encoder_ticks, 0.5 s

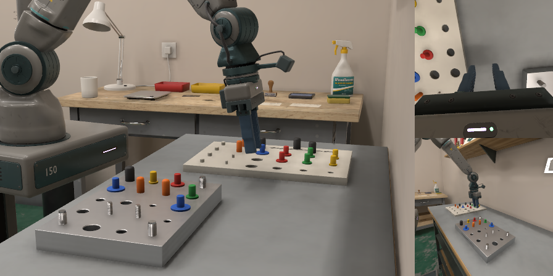R joints -23 29 -22 109 20 34 -20, 572 51 81, 17 2 -98, 15 -99 0, 31. Torso joints 513. Camera 941 -878 315, -44 87 -22, 89 45 0
1788,2382,1800,3294,2274,2438,1825,31,513

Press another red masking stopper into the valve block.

1643,2432,1792,3213,2250,2470,1999,31,514
